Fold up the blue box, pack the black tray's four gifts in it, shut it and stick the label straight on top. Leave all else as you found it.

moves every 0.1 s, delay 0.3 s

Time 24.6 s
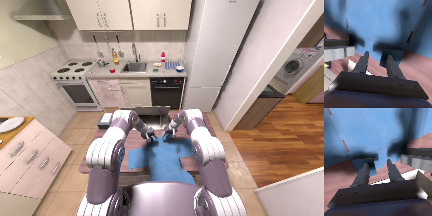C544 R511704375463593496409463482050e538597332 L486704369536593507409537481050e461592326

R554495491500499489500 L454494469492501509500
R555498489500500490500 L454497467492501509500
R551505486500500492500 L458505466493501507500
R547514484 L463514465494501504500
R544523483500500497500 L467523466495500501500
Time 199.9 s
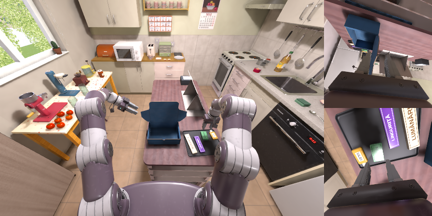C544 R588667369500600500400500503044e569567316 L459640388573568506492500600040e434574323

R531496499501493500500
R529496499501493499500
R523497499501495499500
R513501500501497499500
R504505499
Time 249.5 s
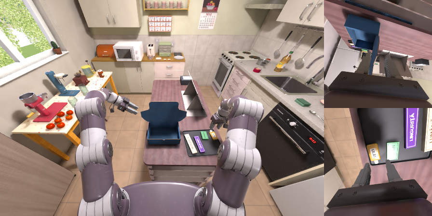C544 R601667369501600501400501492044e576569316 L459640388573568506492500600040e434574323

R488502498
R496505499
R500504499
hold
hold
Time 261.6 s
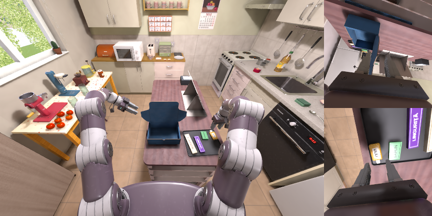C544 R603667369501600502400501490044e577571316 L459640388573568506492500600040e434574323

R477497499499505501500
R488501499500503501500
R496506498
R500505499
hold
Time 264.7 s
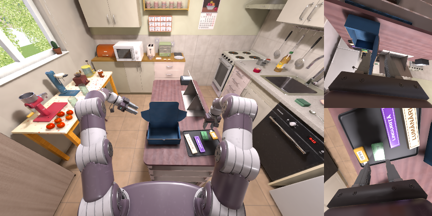C544 R588666369500600500400500502044e570567316 L459640388573568506492500600040e434574324

hold
R508498499501498500500
R517497499501496500500
R526497498501494500500
R531496499501492499500
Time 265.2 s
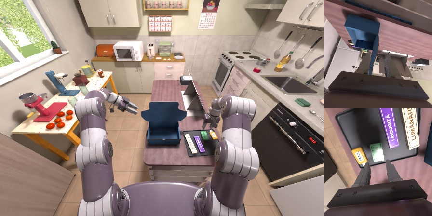C544 R588667369500600500400500502044e569568316 L459640388573568506492500600040e434574323

R529496499501493499500
R522497498501495499500
R512501499500497499500
R504505499
R500504499500500500500
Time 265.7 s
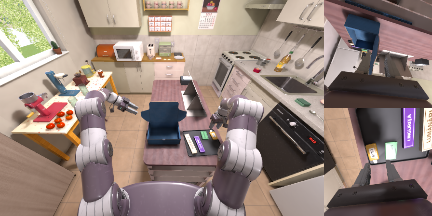C544 R602666369500600501400500491044e576570315 L459640388573568506492500600040e434574323

R499501499
hold
hold
R492498499500502500500
R483497499500504500500
R473495499499506500500
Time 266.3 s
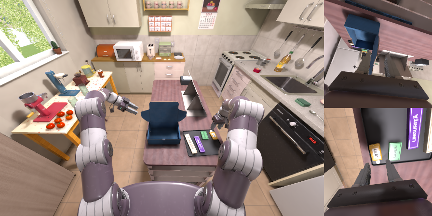C544 R604668368500600501401501489044e578571316 L459640388573568506492500600040e434574323

R469494499499508501500
R471495499499507501500
R477497499500506501500
R487502499
R496505499500501500500
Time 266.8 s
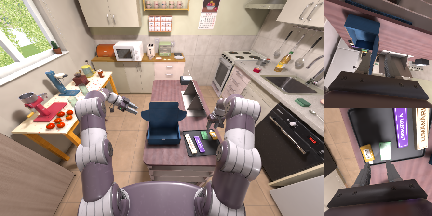C544 R594666369500600500400500497044e572568316 L459640388573568506492500600040e434574323

R500504499
hold
hold
hold
R508498499500498500500
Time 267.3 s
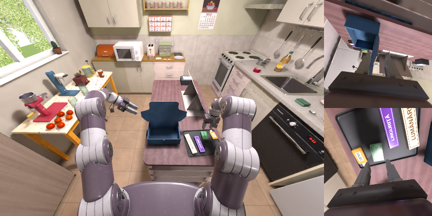C544 R588667369500600500400500503044e569568316 L459640388573568506492500600040e434574323

R518498499500496500500
R527497499501494500500
R531496499501492499500
R529495498501493499500
R523497498501494500500
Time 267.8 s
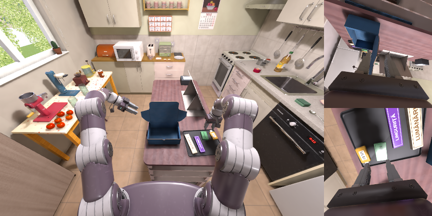C544 R593667369500600500400500499044e571568316 L459640388573568506492500600040e434574323

R513501499
R503505499
R500504499500500499500
hold
hold
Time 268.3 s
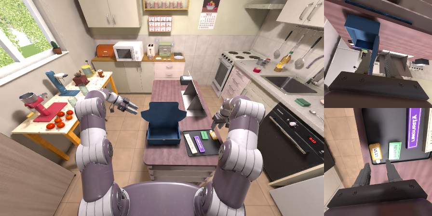C544 R604667369500600501401500489044e578571315 L459640388573568506492500600040e434574324

R491498499500502500500
R482497499500504500500
R474496499499506500500
R469495499499508501500
R471496498499507501500
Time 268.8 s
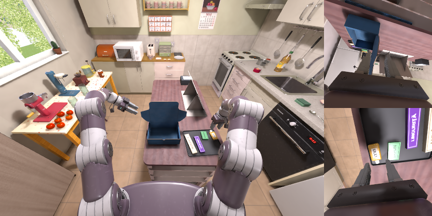C544 R602667369501600501400501491044e577571316 L459640388573568506492500600040e434574323

R478497499500506501500
R488502499
R496505499
R500504499
R500501499
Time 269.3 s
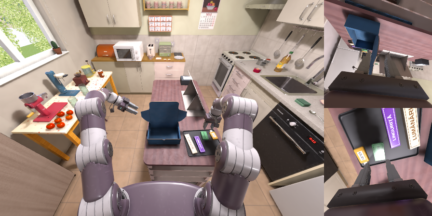C544 R589666369500600500400500503044e570567315 L459640388573568506492500600040e434574324

hold
hold
R508498499500498500500
R517497499500496499500
R526496498501494499500
R530496498501492500500
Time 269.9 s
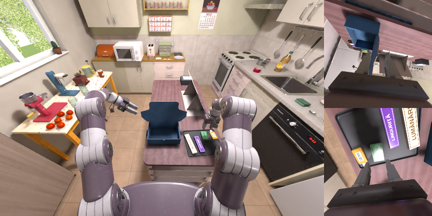C544 R588667369500600500400500503044e570568316 L459640388573568506492500600040e434574323

R528496499501493500500
R522497499501494499500
R512501499
R504505499
R500504499
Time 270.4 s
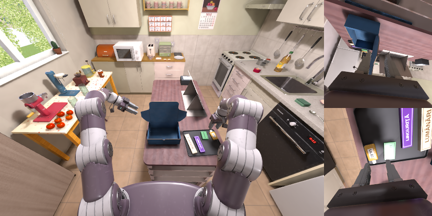C544 R601666369500600501400500492044e576570315 L459640388573568506492500600040e434574323

hold
hold
hold
R492498499500502500500
R483497499499504500500
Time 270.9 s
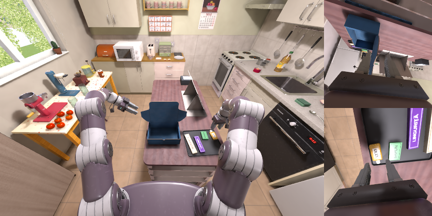C544 R604668368501600502401501489044e578571315 L459640388573568506492500600040e434574323

R473496499499506500500
R468495500499508501500
R470495499499507501500
R477496499500506501500
R488502499
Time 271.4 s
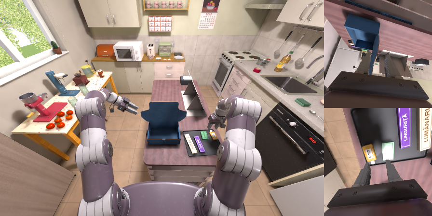C544 R596667369501600500400501496044e574569316 L459640388573568506492500600040e434574323

R496505499
R500505499
hold
hold
hold
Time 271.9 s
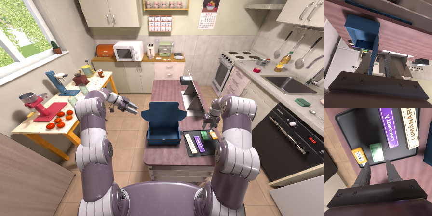C544 R588667369500600500400500503044e569568316 L459640388573568506492500600040e434574324

R508497499500498500500
R517496499500496499500
R526496499501494499500
R531496499501493500500
R529495499501493500500
R523497498501494499500
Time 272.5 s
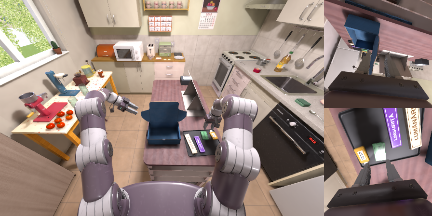C544 R591667369500600500400500500044e571568316 L459640388573568506492500600040e434574323

R512502498
R503505499
R500504499
hold
hold
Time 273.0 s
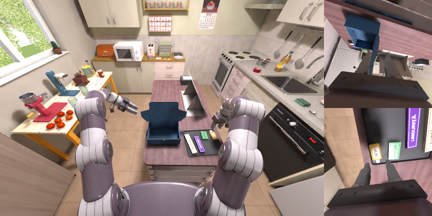C544 R604666369500600501401501489044e577570315 L459640388573568506492500600040e434574324

hold
R491498499500502500500
R483497499499504500500
R474495499499506501500
R469495499499507501500
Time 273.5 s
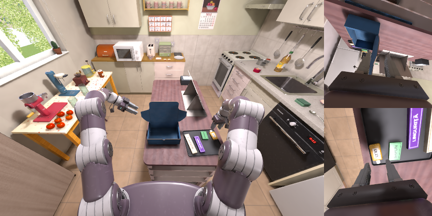C544 R604667368501600502401501490044e577571315 L459640388573568506492500600040e434574324

R471495499499507501500
R477497499500506500500
R487502499500503500500
R496505499
R500504499
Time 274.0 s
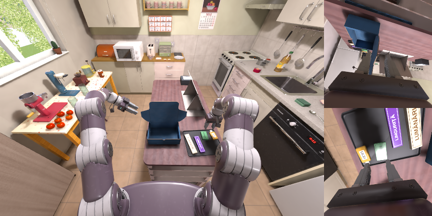C544 R590665369500600500400500501044e571568315 L459640388573568506492500600040e434574323

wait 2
R500499499
R501499499
R508498499500498500500
R517497499500496500500
R526497499501494500500
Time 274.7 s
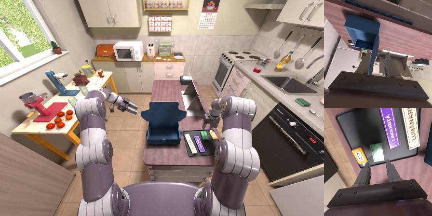C544 R588667369500600500400500503044e569568316 L459640388573568506492500600040e434574323

R531497499501493500500
R529496499501493499500
R522497499501494499500
R512501499
R504505500
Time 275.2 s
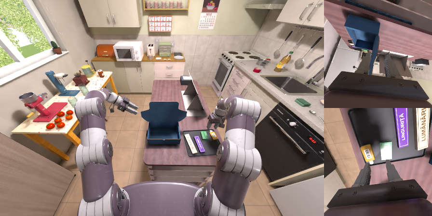C544 R598666369500600500400500495044e575569316 L459640388573568506492500600040e434574323

R500504499
hold
hold
R492498499500502500500
R482497499500504500500
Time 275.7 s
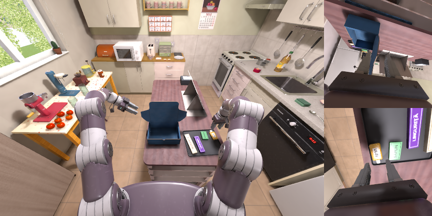C544 R604667369500600501401501489044e578572316 L459640388573568506492500600040e434574323

R473496498499506500500
R469495498499507501500
R471495499499507501500e486491502 Le500502501
R477497499500506501500
R487502499
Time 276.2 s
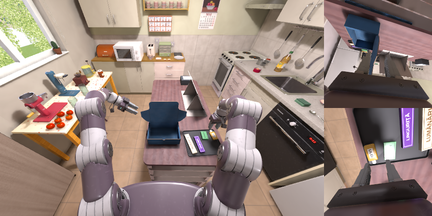C544 R598667369501600501400501495044e574569316 L459640388573568506492500600040e434574323

R496505498
R500504498
R501501499500500500500
hold
hold
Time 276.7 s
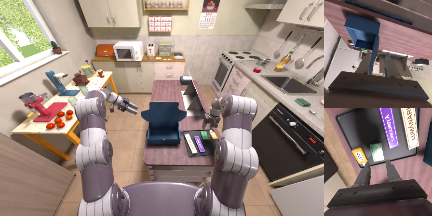C544 R588667369500600500400500503044e570567316 L459640388573568506492500600040e434574323

R508498499500498500500
R517497499500496500500
R526496499501494500500
R531496499501492499500
R529496499501493499500
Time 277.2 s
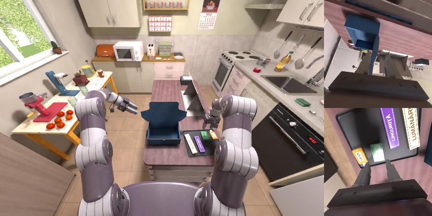C544 R589667369500600500400500502044e570567316 L459640388573568506492500600040e434574323

R523497499501495499500
R513501499
R504505500
hold
R499501499
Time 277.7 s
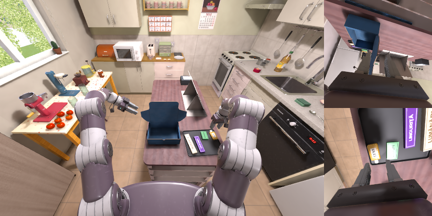C544 R603666369500600501400500490044e577569315 L459640388573568506492500600040e434574323

hold
hold
R491498499500501500500
R482497499499504500500
R473496499499506501500
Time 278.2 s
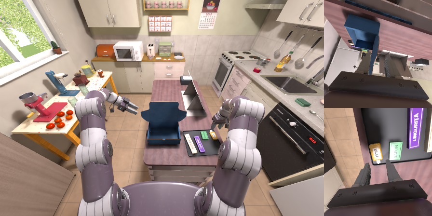C544 R604668369501600501401501490044e578571316 L459640388573568506492500600040e434574323

R468495499499507501500
R470495498499507501500
R477496498500506500500
R487501499500503500500
R496505499
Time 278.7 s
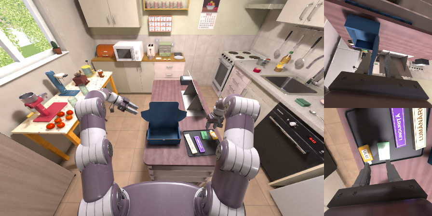C544 R592666369500600500400500499044e572568316 L459640388573568506492500600040e434574323

R500505499500500501500
hold
hold
hold
R508498499500498500500
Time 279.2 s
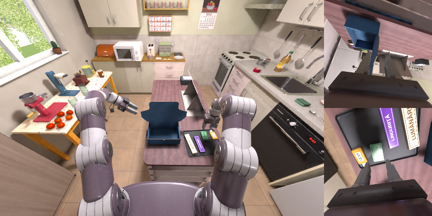C544 R588667369500600500400500503044e569567316 L459640388573568506492500600040e434574323

R517497499501496500500
R526496499501494499500
R531495499501492499500
R529495499501493499500
R523497499501495499500
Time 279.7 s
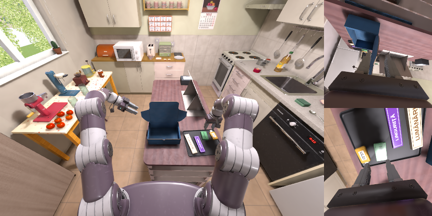C544 R593667369500600500400500499044e571568316 L459640388573568506492500600040e434574323

R512502498500497500500
R503505499
R500504499
hold
hold
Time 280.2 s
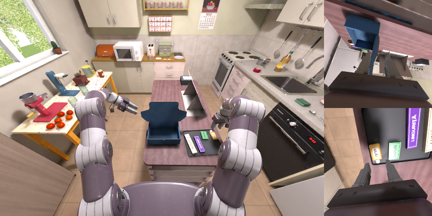C544 R604667368500600501401500489044e577570316 L459640388573568506492500600040e434574324

hold
R491498499500502500500
R482497499500504500500
R474496499499506500500
R470495499499507500500
R471496500499507501500
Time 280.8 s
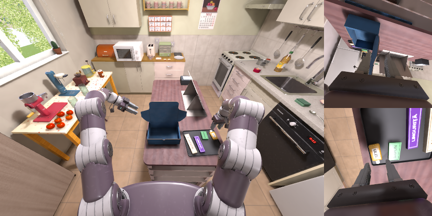C544 R603667369500600501400500490044e577570316 L459640388573568506492500600040e434574323

R477497500500506501500
R488501499
R496505499
hold
R501501499
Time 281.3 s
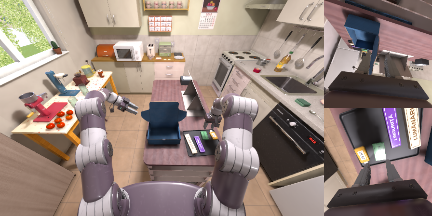C544 R589666369500600500400500502044e570567316 L459640388573568506492500600040e434574323

hold
hold
R508498499500498500500
R517497499500496500500
R526497499501494500500
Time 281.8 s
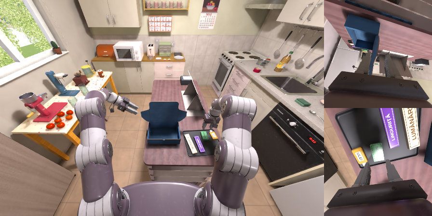C544 R588667369500600500400500503044e570567316 L459640388573568506492500600040e434574323

R531496498501493499500
R529495499501493499500
R523497499501494499500
R513502499
R504505499
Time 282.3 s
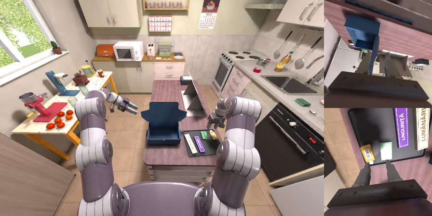C544 R598666369500600501400500494044e575569316 L459640388573568506492500600040e434574323

R500504499
hold
hold
hold
R491498499500502500500
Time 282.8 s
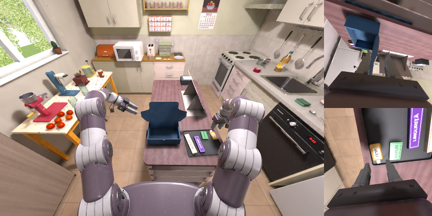C544 R605667369501600501401501489044e578571316 L459640388573568506492500600040e434574323

R482497499499504500500
R473496499499506501500
R468494499499507501500
R470495498499507500500
R476496499500506500500
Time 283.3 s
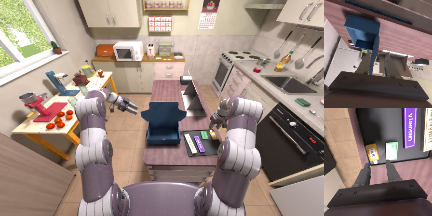C544 R599667369501600500400501493044e576570316 L459640388573568506492500600040e434574323

R487502499500503501500
R496505499
R500505499
hold
hold
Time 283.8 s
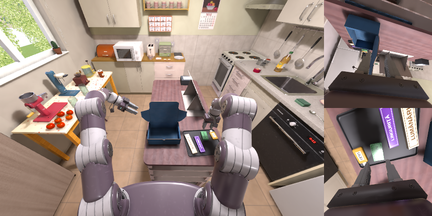C544 R588667369500600500400500503044e569567316 L459640388573568506492500600040e434574324

hold
R508498499500498500500
R517497499501496500500
R526496498501494500500
R531495498501493499500
R529496499501493499500
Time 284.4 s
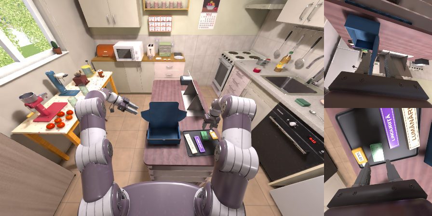C544 R589667369500600500400500501044e570568317 L459640388573568506492500600040e434574323

R523497499501494499500
R512501499
R503505499
R500504499
hold
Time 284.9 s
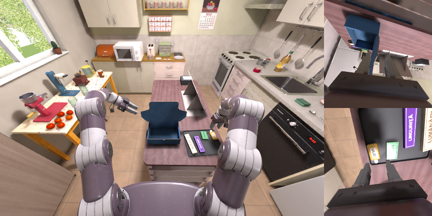C544 R603666369500600501401500490044e577570315 L459640388573568506492500600040e434574323

hold
R492498499500502500500
R483497499499504500500
R473496499499506500500
R469495499499507501500
